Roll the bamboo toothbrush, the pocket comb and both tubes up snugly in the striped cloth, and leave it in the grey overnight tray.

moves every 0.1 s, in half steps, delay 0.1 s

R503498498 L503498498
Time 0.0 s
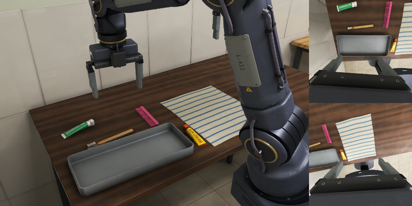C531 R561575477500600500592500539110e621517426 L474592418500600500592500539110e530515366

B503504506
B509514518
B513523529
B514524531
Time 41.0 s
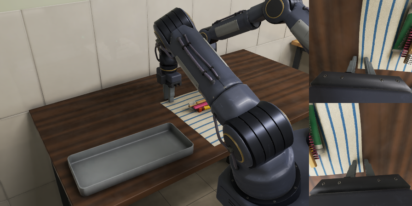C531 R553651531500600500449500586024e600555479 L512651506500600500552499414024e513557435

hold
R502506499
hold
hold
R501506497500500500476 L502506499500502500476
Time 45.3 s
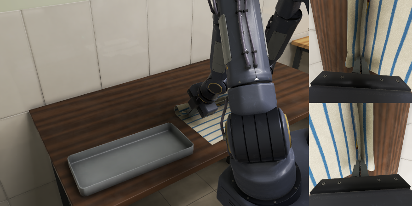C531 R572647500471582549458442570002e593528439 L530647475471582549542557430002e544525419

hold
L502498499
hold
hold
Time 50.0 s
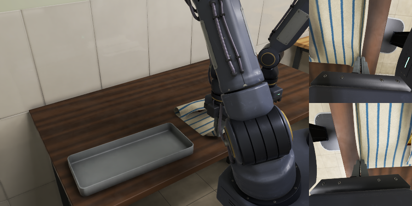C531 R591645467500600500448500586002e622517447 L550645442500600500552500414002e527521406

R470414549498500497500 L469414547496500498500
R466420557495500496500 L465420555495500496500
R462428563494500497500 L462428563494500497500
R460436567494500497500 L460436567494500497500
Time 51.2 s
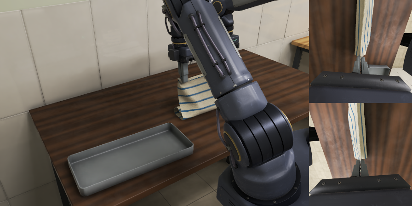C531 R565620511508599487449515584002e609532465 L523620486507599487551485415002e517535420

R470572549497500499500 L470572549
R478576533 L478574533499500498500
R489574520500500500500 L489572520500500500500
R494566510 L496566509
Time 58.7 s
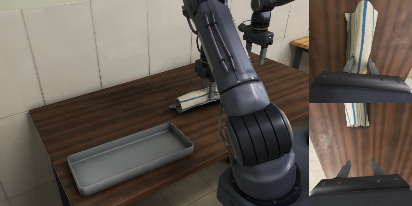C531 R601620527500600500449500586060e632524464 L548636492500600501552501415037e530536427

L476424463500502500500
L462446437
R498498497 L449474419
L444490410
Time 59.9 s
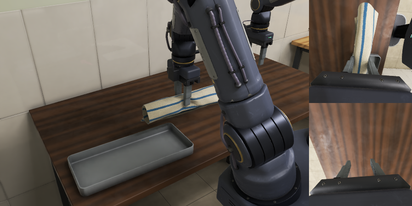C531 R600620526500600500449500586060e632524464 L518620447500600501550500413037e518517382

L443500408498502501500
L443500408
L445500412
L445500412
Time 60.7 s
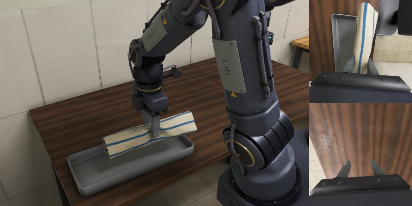C531 R600620526500600500449500586060e631525464 L494621409501600500548500412037e526514356

L483498470
hold
hold
hold
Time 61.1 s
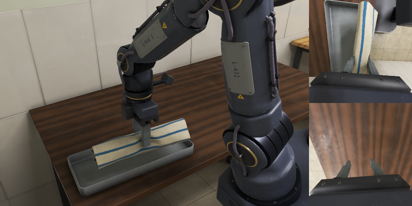C531 R600620526500600500449500586060e631525464 L489621402501600500548500412037e528514354

L502498499
hold
hold
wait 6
L497524506
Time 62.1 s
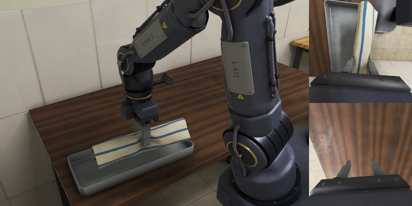C531 R600620526500600500449500586060e631525464 L489621402500600500548500412037e528514354

L491548517501500502500
L486552529
L481544536
L476536543
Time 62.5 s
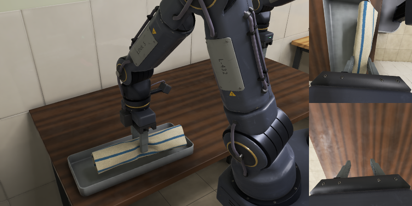C531 R600620526500600500449500586060e631525464 L487630407500600500548500412037e521515361

L476532546
L474528547
L475526544
L481526539
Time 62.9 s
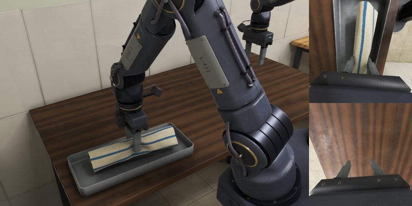C531 R600620526500600500449500586060e632524464 L481637417500600500548500412037e512519373

L484526532
L490528519
L495526507
L498516501
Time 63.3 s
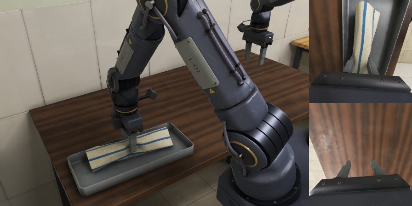C531 R600620526500600500449500586060e632524464 L478644423500600500548500412037e506523381

hold
hold
L503498498
L503500498500500500522
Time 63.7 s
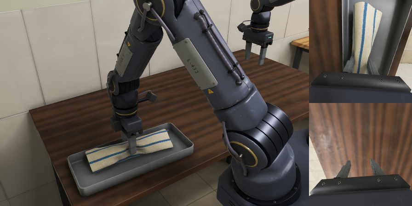C531 R600620526500600500449500586060e632524464 L478645423500600500548500412037e505524383

hold
hold
hold
hold
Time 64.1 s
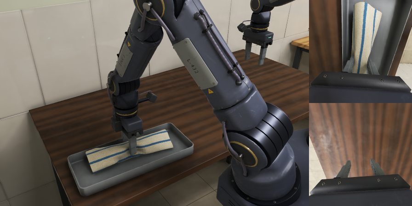C531 R600620526500600500449500586060e632524464 L478645423500600500548500412041e505524383

hold
L500494500
L502476499
L502454499
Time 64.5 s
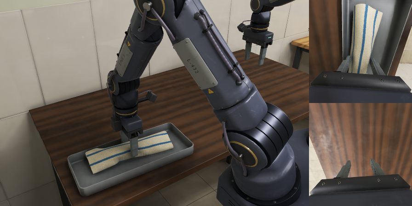C531 R600620526500600500449500586060e632524464 L478644423500600500548500412059e505524383

L502438496
L505428493
L512418484
L516412475
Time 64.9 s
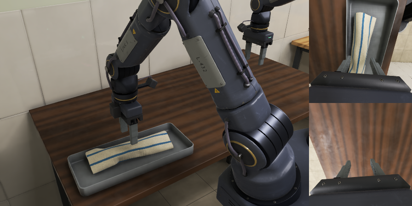C531 R600620526500600500449500586060e632524464 L479631422500600500548500412059e511520376

L518412471
L518416471
L516430475
L512450481
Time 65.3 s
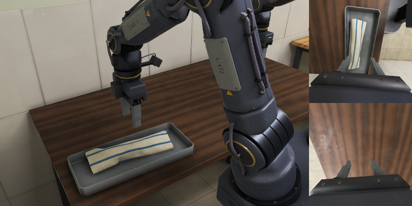C531 R600620526500600500449500586060e632525464 L482613416499600501548501412059e521515362

L506472490
hold
hold
hold
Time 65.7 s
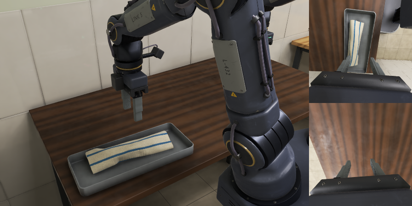C531 R600620526500600500449500586060e631525464 L483608415500600500548500412059e525514358

hold
hold
hold
hold
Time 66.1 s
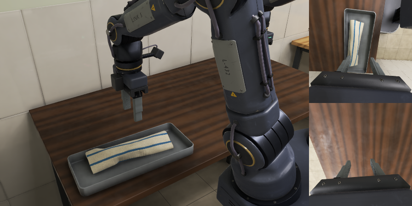C531 R600620526500600500449500586060e631525464 L483608414500600500548500412059e525514358

hold
hold
hold
hold
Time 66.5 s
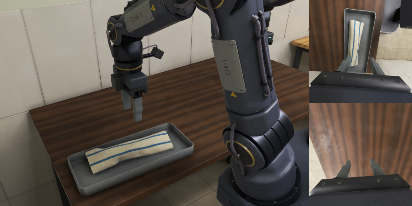C531 R600620526500600500449500586060e631525464 L483608414500600500548500412059e525514358

done
